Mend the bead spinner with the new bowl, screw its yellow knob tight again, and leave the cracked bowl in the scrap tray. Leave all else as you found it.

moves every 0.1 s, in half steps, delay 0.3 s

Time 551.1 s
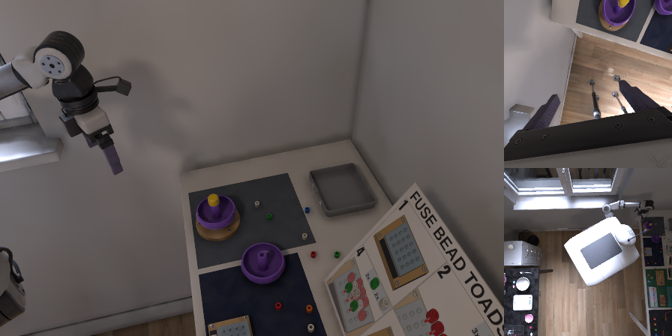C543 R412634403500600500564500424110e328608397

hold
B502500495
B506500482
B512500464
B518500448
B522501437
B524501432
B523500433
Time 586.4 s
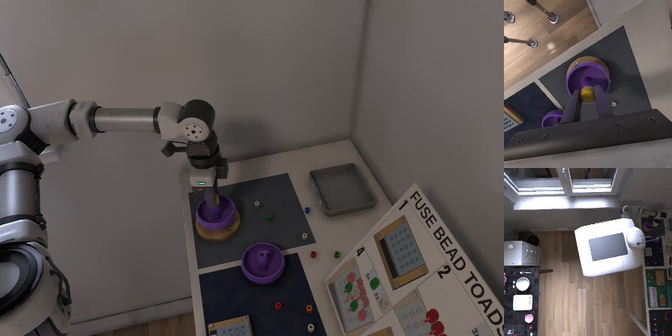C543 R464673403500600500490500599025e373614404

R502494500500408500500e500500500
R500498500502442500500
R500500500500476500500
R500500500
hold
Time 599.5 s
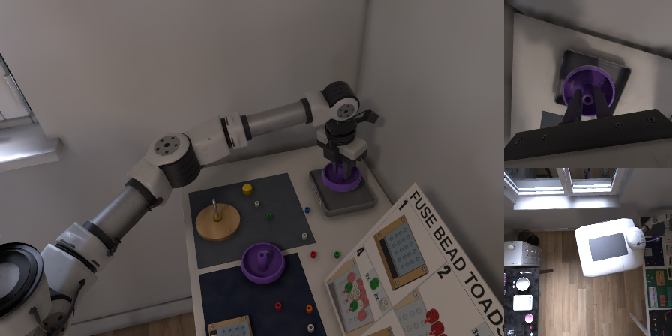C543 R544678426512599510564500423021e450631396

R500510500
R500522500
R500532500
R500532500
R500526500
R498520502
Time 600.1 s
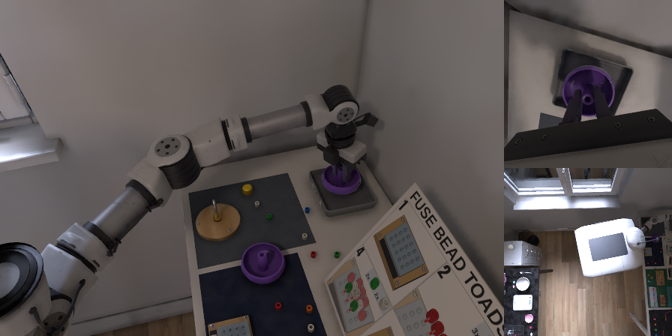C543 R544681425512599510564500423021e450633396

hold
hold
hold
R500500500500500500519
hold
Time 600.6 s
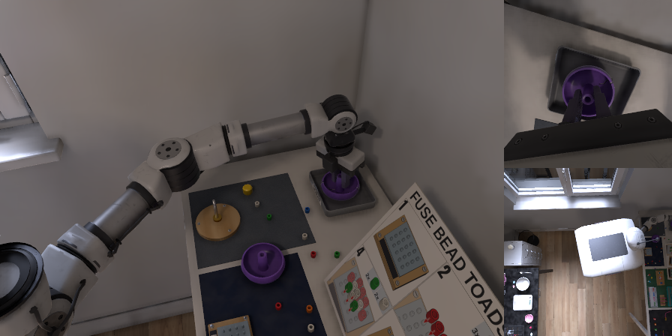C543 R543686426512599510564500423021e449635397

hold
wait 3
R500490500
R500470500
R495448493
R487432483500500502500
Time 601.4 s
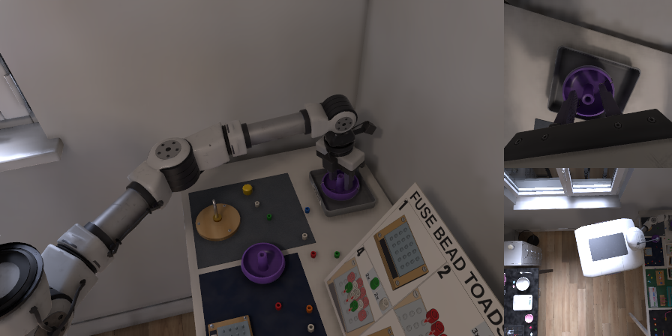C543 R543686426512599510564500423040e449635397

R468438466497500504500
R446460441495500505500
R427482424495500505500
R418490414495500505500
R417492410495500507500
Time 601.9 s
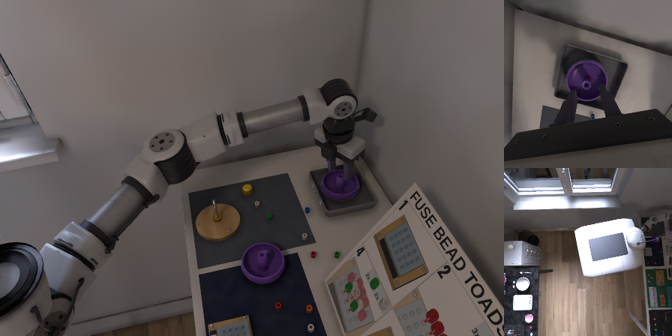C543 R539672421510599509564500423040e443627399

R415494409495500507500
R417494410495500505500e439498521
R415494409495500505500
R415494409495500507500
R417494410495500507500
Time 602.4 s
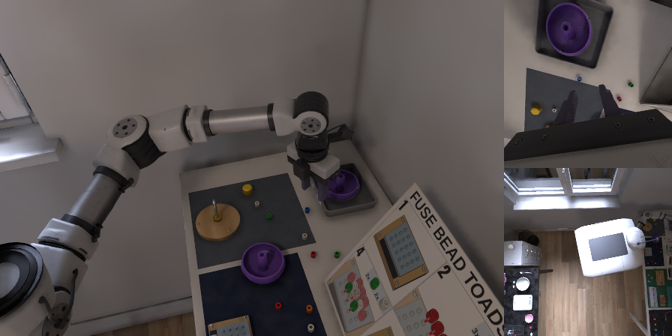C543 R519670399506600505564500423040e425625407

R420496414495500505500
R427498420495500505500
R444508439495500505500
R466520463
R485524483
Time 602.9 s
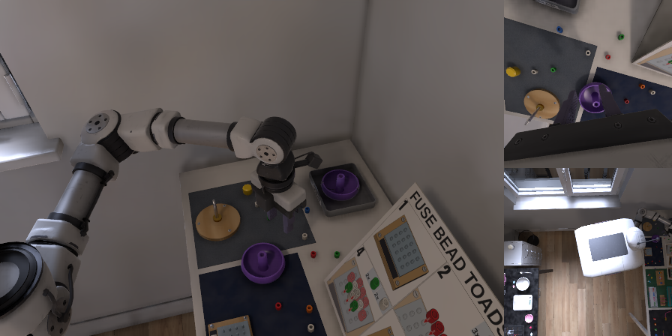C543 R498669377502600502564500424040e413623409

R495516493
R500508498
hold
hold
hold
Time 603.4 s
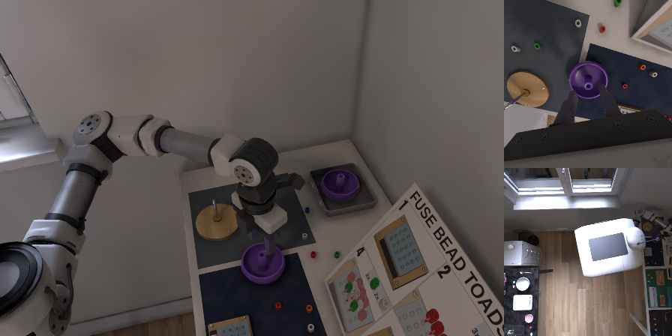C543 R492672370500600500564500424040e411625410

R498516498
R496534497
R496552497
R498556498
R498550498
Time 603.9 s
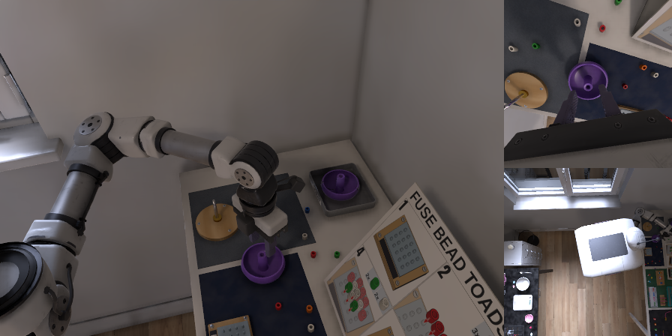C543 R492676370500600500564500423040e411627410

R498538500
R500522500
hold
hold
R500500502500500500476
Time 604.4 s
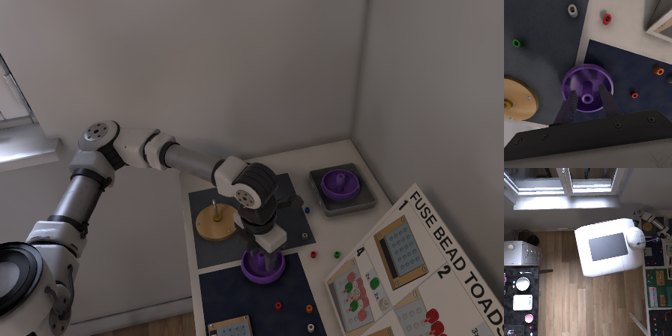C543 R491687369500600500564500423040e411632411

hold
hold
hold
hold
hold
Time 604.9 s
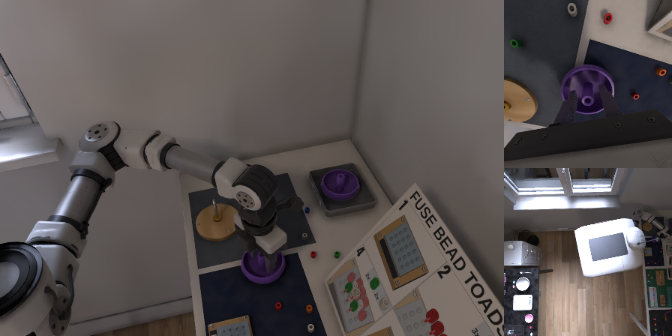C543 R491687369500600500564500423033e411632411

hold
R500500500500500500494
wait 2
R500480500500494500500
R500458500500488500500
R500430498500478500500
R498410502500472500500
R490400510500466500500
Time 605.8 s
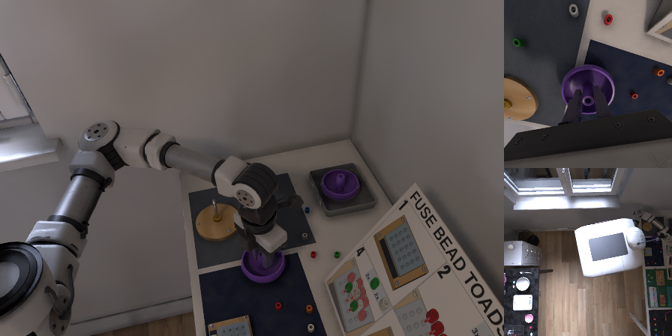C543 R491683369500600500567500426021e411630411

R479406525500462500500
R466430541500462500500
R455456555500462500500
R445480569500462500500
R434494582500462500500
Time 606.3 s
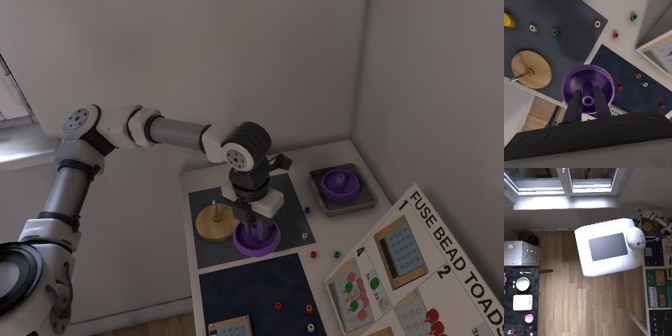C543 R488661374500600500586500449021e405618409

R429500589500464500500
R429502587500464500500
R439502576500466502500
R450502562500472502500
R468510541500484500500
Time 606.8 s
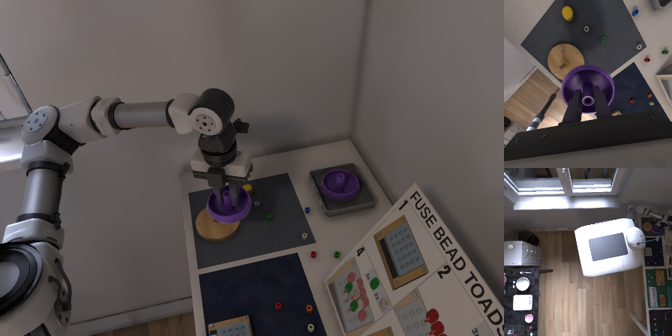C543 R472659394501600500598499479021e384619408

R482516523502494500500
R492516509
R499508504
R500504500
hold
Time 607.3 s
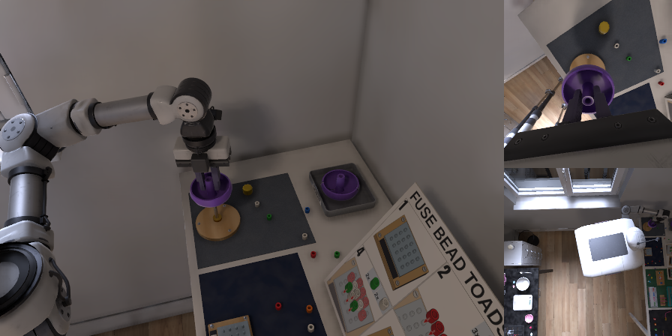C543 R464662403500600500600500492021e375621406

R500502500
hold
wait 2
R500510498
R500518500
R500522500
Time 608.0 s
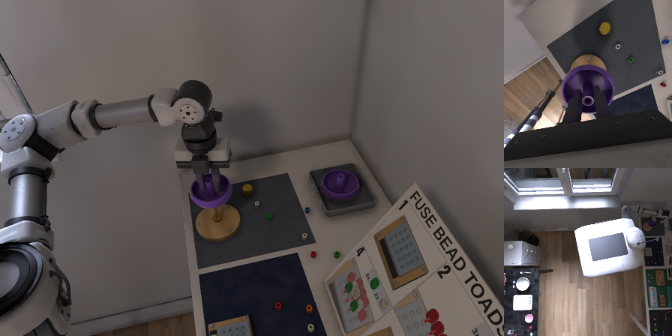C543 R464662404500600500600500492021e375622406

R500518500
R500516500
R500516500
hold
R500504500
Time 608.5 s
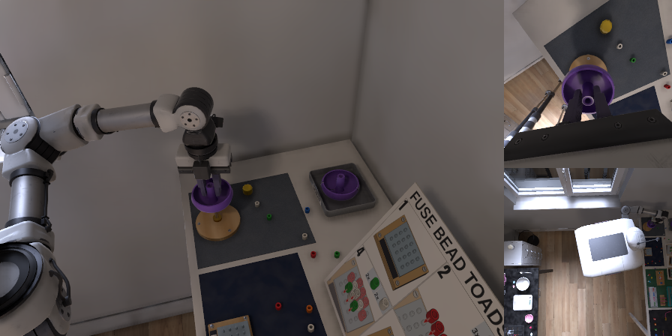C543 R464667403500600500600500492021e375624407

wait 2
R500518500
R500538500
R500556500e493522503
R500558500e493522503
R500546500
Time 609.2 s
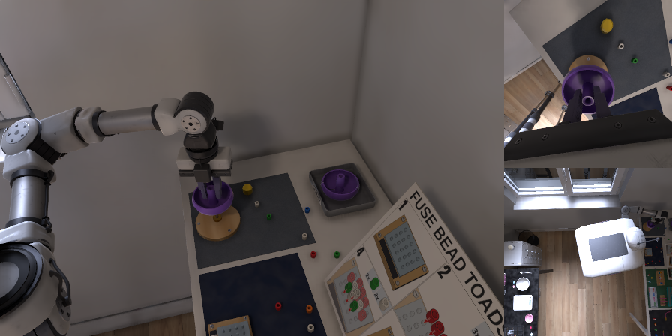C543 R464670403500600500600500492021e374626407

R500530500
R500514500
hold
hold
R500502500500500500519
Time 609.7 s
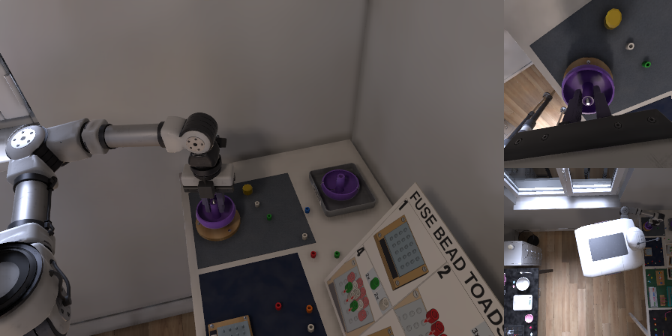C543 R464682403500600500600500492021e374630408

hold
hold
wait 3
R500500500
hold
R500490500
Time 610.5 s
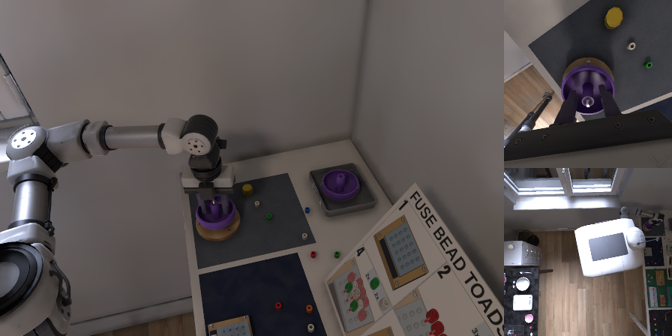C543 R464682403500600500600500492040e374630408

R500472500
R500456500500492500500
R500448500500478500500
R503450505500468500500
R510456514500464500500
R518470522498462500500
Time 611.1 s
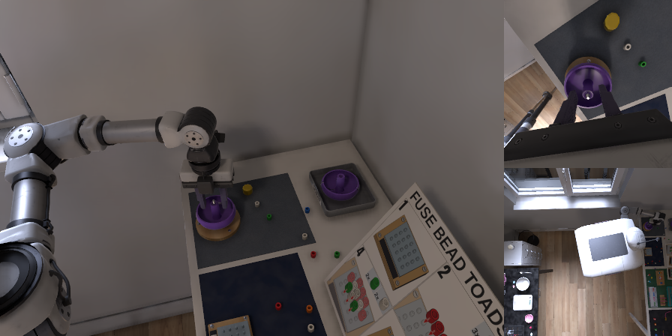C543 R464674403500600500600500499040e374626407

R523484531500462500500
R526494535500462500500
R531498542500462500500
R534500545500462500500
R534500545500462500500
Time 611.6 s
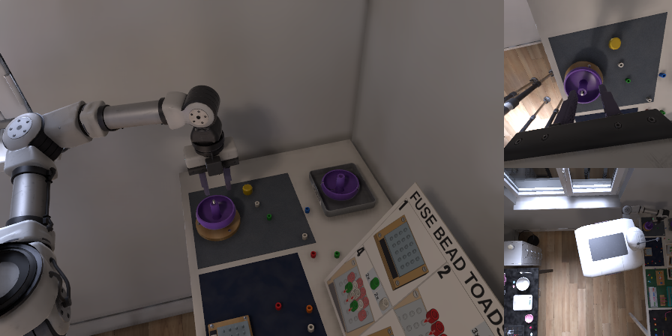C543 R468668409500600500595500531040e378621407

R533500545500462500500
R533502545500460500500
R530504538502462500500
R525506531502462500500
R520514526502462498500
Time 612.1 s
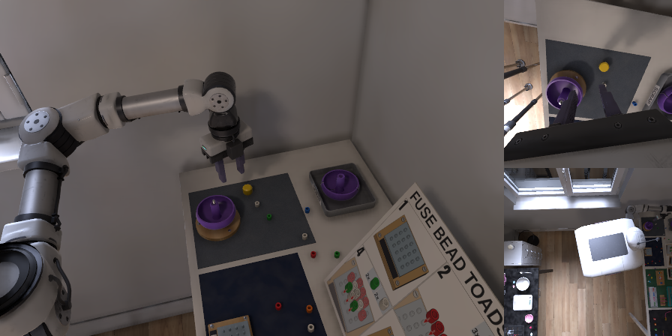C543 R477668421500600499579501561040e388619408

R518530526500462498500
R514542521500462500500
R510548512500464500500
R504546503500472500500
R500540500500484500500
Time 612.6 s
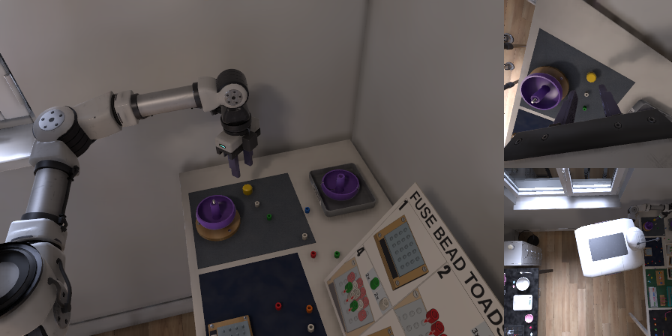C543 R482673428500600500555500584040e393621409

R500528502
R500516500
R500508500
hold
R500502500
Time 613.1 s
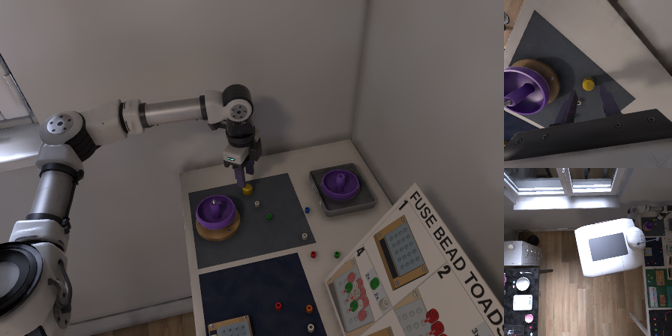C543 R482682428500600500543500590040e394624410

hold
hold
R500512500
R500524500
R502536502
R502540502
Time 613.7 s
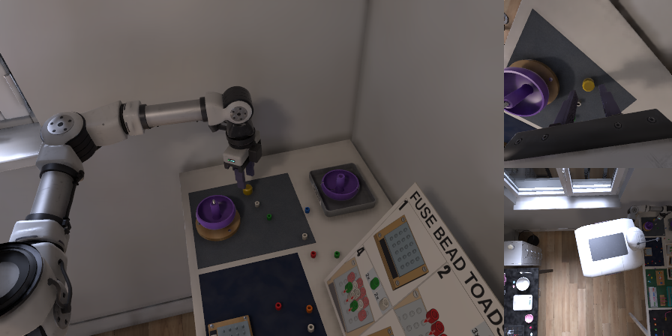C543 R482683428500600500543500590040e394624410

R502538500
R500530500
R500516500
hold
hold
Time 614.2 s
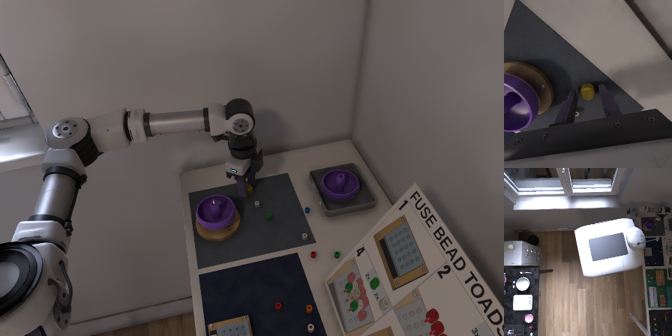C543 R483692428500600500543500590040e394629411

R500500500500500500479
hold
hold
hold
hold
hold
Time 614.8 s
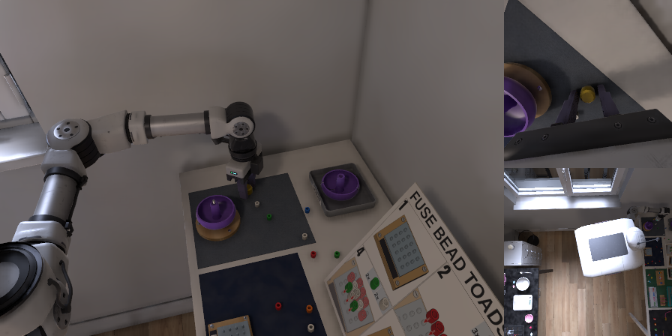C543 R483693428500600500543500590026e394629411

R500500500500500500492
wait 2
R500482500
R500460500500496500500
R500432500500486500500
R498414498500474500500
R494404491500468500500
R485410481500466500500
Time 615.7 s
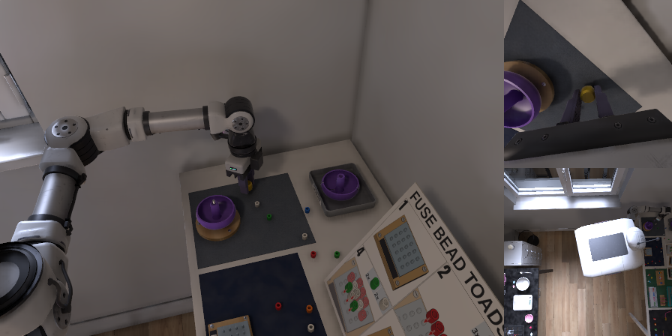C543 R483685428500600500540500592025e394626411

R470436462500466500500
R456462441500466500500
R445484425500464500500
R440496418500466502500e432490483
R443502424498468502500e441512491
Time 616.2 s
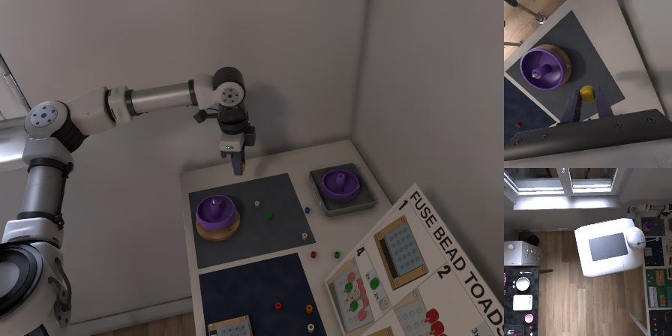C543 R477667421500600500511500599025e388614407

R454504439498474500500e452514493
R471512460498484500500
R484520479500490500500
R493518493500472502500
R498508498500452500500
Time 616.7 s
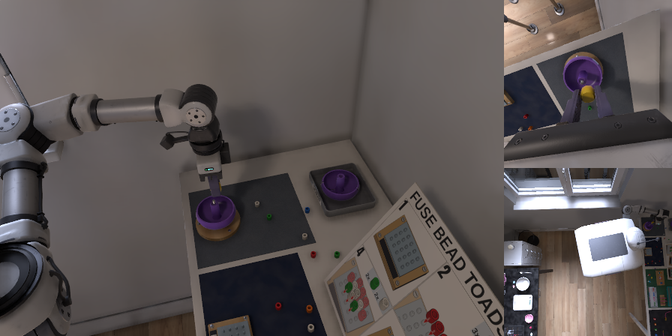C543 R465667404501600500487500599025e374614404

R500502500500460500500
R500504500
hold
R500504500500500500500
hold
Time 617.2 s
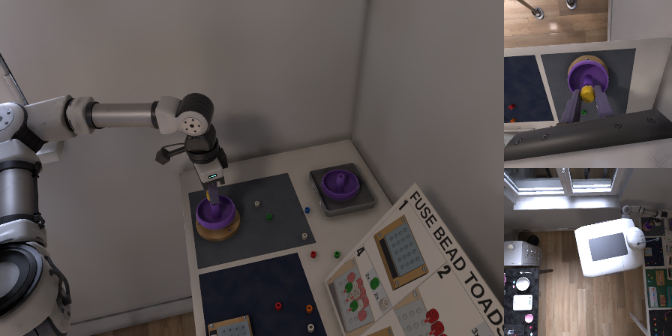C543 R464670403500600500463500593025e373612403

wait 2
R500504500
R500508500
R500510500
R500508500
R500508500
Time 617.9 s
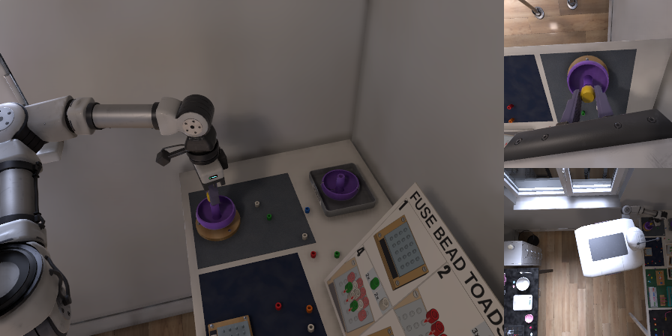C543 R464671403500600500463500593025e373612403

R500508500
R500506500
R500504500
R500502500
hold
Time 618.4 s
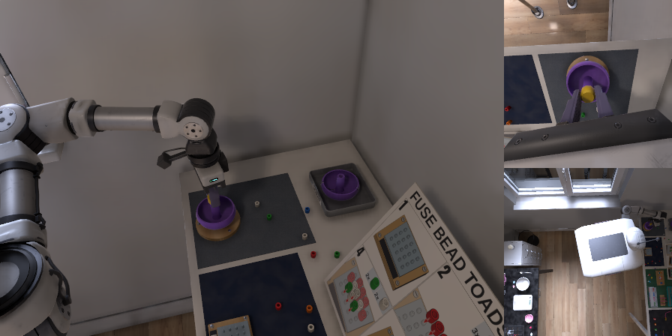C543 R464673404500600500463500593025e373613403

hold
R500502500500520500500
R500502500500546500500
R500502500500578500500
R500502500500600500500
R500502500500612500500
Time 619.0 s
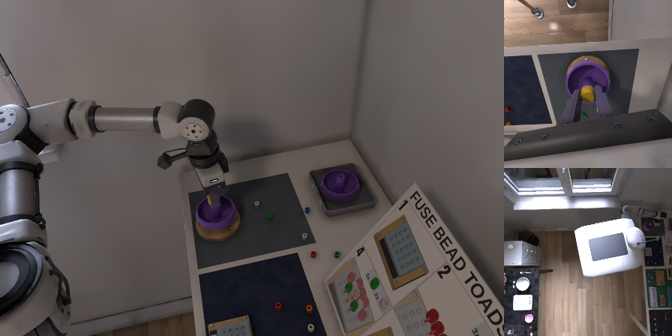C543 R464673403500600500471500596025e373615404

R500502500500616500500
R500502500500616500500
R498502500500614500500
R498502500500614500500
R498502500500616500500
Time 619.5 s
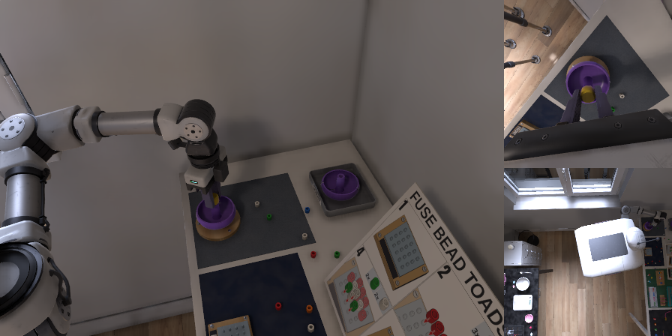C543 R464673403500600500555500583025e374623406

R500502500500616500500e500502500
R500502500500616500500
R500502500500614500500e500510502
R500502500500614500500e500502500
R500502500500614500500e496490497
